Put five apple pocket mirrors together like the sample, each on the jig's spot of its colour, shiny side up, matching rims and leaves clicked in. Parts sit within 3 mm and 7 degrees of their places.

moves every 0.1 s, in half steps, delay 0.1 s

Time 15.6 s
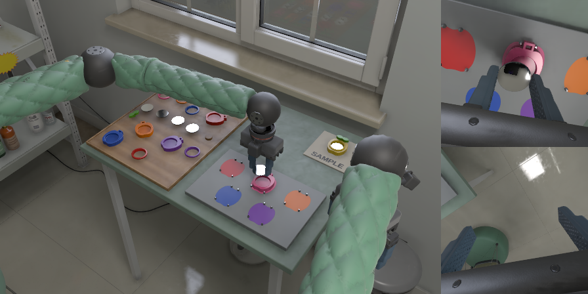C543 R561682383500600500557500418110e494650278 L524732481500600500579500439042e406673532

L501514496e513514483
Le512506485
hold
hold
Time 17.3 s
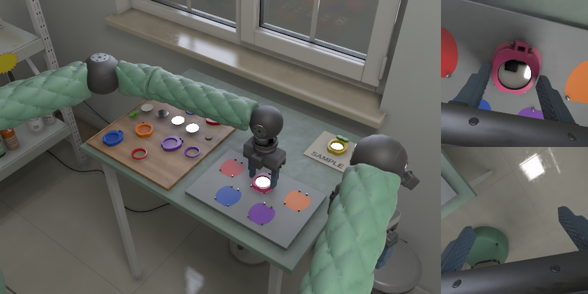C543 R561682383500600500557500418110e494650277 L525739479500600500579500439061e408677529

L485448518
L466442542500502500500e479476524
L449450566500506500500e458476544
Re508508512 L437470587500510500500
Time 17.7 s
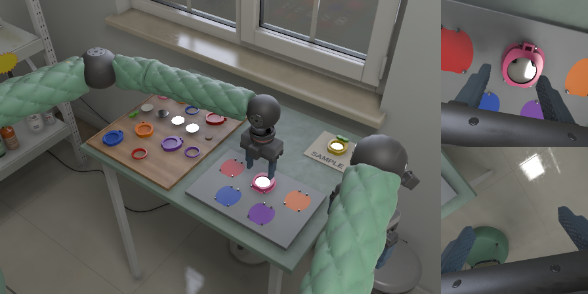C543 R561682383500600500557500418110e494650278 L522731483500600500579500439061e405673534

L435488588498516501500e444506551
L435492593500522500500e441514550
Re506504513 L433504589500526500500e440518546
L437496587500528500500e441504544
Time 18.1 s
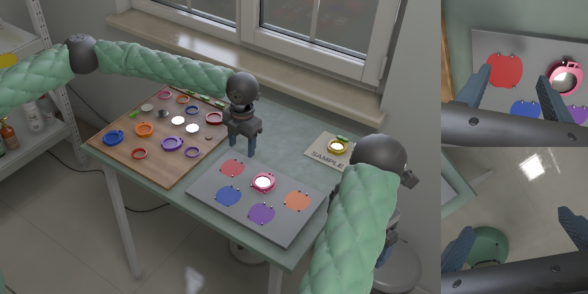C543 R560682383500600500557500418110e494650277 L509728502500600500571500430061e390671547

Re506506513 L435498588501530502500e440508540
L434494591501530502500e437506539
Re506492511 L435494588500530500500e438504534
L432500591500530500500e438508534
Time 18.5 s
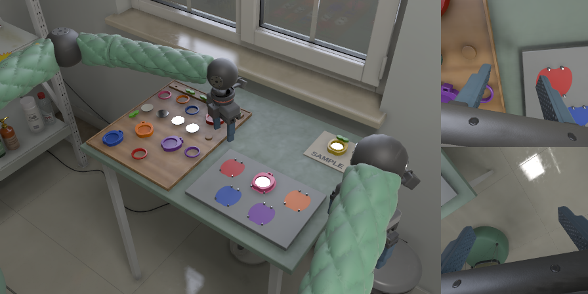C543 R561682383500600500557500418110e494651277 L496727521500600500555500416061e374670558

Re506496513 L435496588500530500500e440504527
L435498588500528500500e443506526
L436496590500528500500
L434500591500530500500
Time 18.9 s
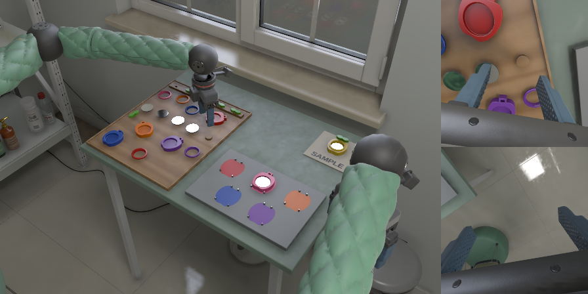C543 R560682383500600500557500418110e494650277 L483727540500600500535500406061e358670566

L435496588500530500500
L434496591500530500500e445500517
L434496591500530500500
L434496591501530502500
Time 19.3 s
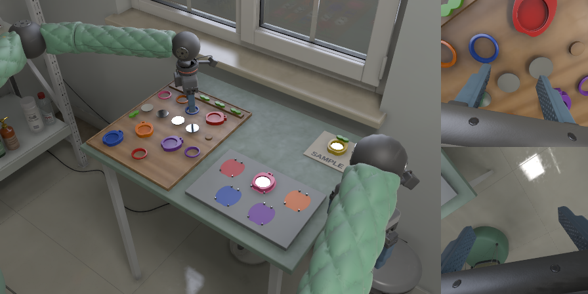C543 R560682383500600500557500418110e494651277 L469728559500600500514500401061e342671571

L433500589501528502500
L435498588500524500500e456500509
L435500588500518500500
L440506582502512499500
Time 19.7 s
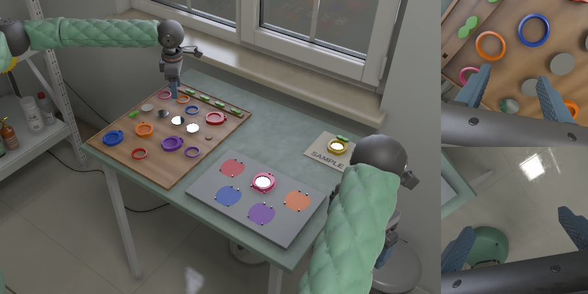C543 R560682383500600500557500418110e494650277 L455728578500600500493500400061e328670574

L447518572500506500500
L464524549500502500500
L481526526
L494514506
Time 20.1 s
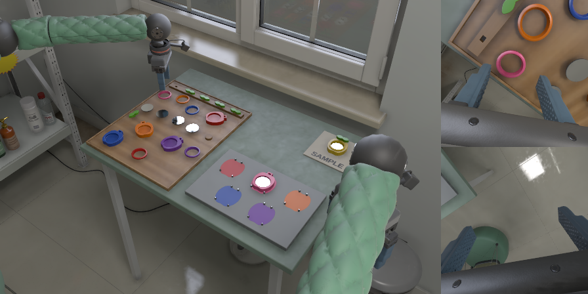C543 R560682383500600500557500418110e494650277 L445731593500600500487500401061e319672575

L496502501
hold
hold
hold
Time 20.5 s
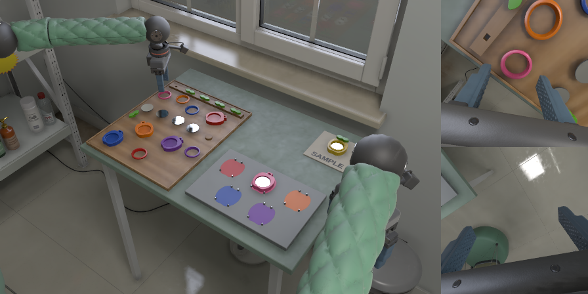C543 R560682383500600500557500418110e494650277 L444733594500600500487500401061e318673575

hold
L499498498
hold
L499498498
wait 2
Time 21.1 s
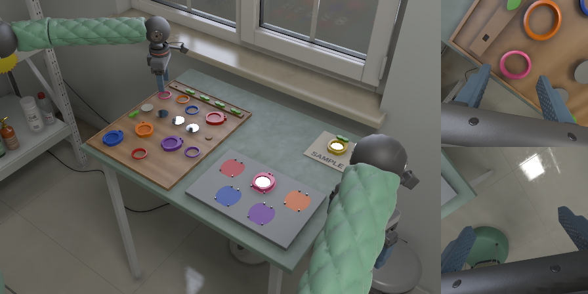C543 R560682383500600500557500418110e494650277 L444733594500600500487500401061e318673575

hold
L497518499e516504499
L497538497
L497542497
L497534499
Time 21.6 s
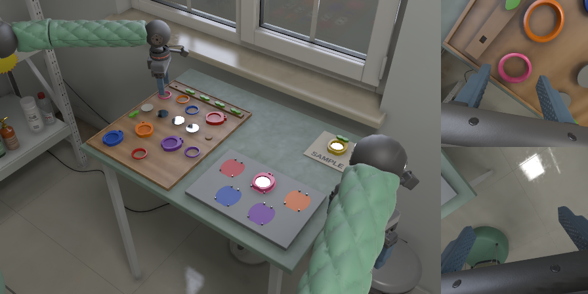C543 R560682383500600500557500418110e494651277 L444738594500600500487500401061e319674575

L496526499
L496518499
L498508501
hold
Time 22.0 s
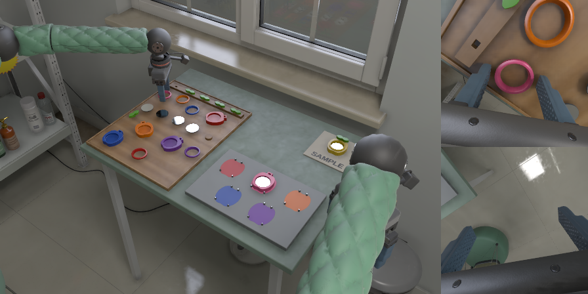C543 R560682383500600500557500418110e494651277 L444744594500600500487500401061e319676575

hold
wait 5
L496496499500500500484
hold
hold
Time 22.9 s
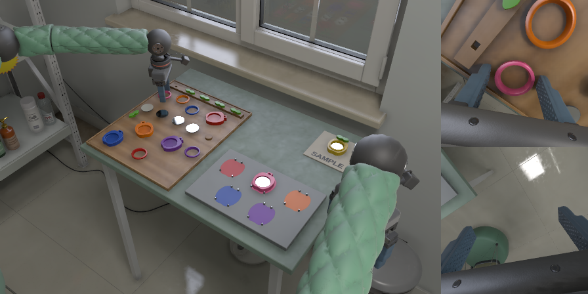C543 R560682383500600500557500418110e494651277 L444744594500600500487500401061e319676575

L500498500
hold
hold
L497498499500500500496
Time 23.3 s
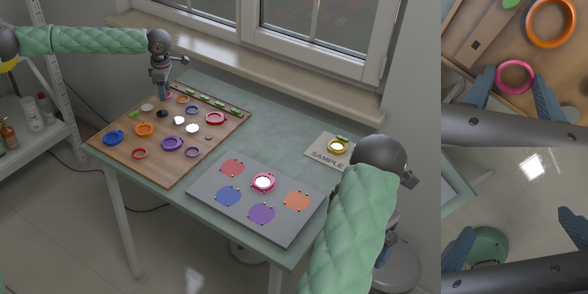C543 R560682383500600500557500418110e494651277 L444744594500600500487500401049e319676575

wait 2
L501470496
L504440488
L520422467
L536428445e545478495
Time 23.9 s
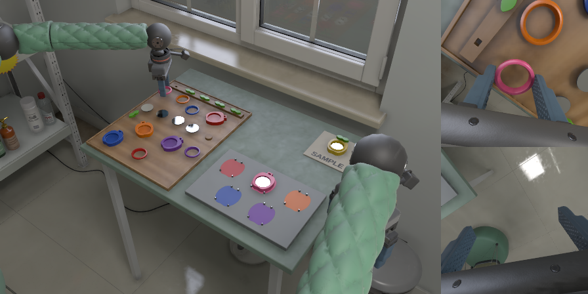C543 R560682383500600500557500418110e494651277 L445737592500600500488500401049e319675575

L552448425e565484492
L559474414e573492490
L561494409e574502487
L563494408e581504484
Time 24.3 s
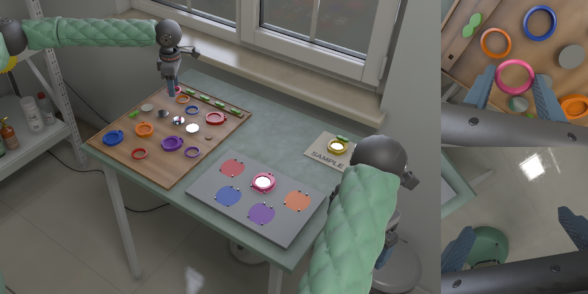C543 R561682383500600500557500418110e494651277 L457728576499600500487500401049e328671574

L563498406e585506481
L563498406
L563496408
L561498409499500498500
